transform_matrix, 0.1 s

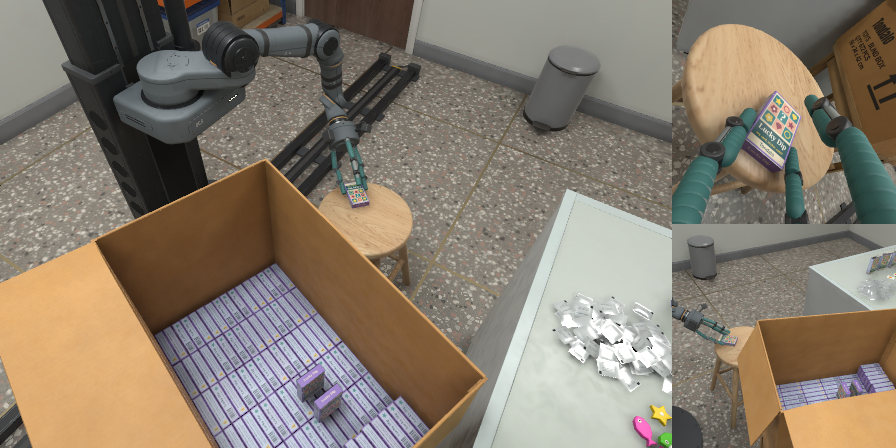R 478 248 494, 67 -61 -43, 31 -29 90, 66. Base. Camera 880 -631 1469, -30 56 -77, 86 51 5
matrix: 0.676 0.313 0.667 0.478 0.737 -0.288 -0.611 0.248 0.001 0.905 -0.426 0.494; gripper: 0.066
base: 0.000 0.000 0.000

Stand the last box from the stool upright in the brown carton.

matrix: 0.675 0.314 0.667 0.478 0.737 -0.289 -0.611 0.248 0.001 0.904 -0.427 0.509; gripper: 0.064
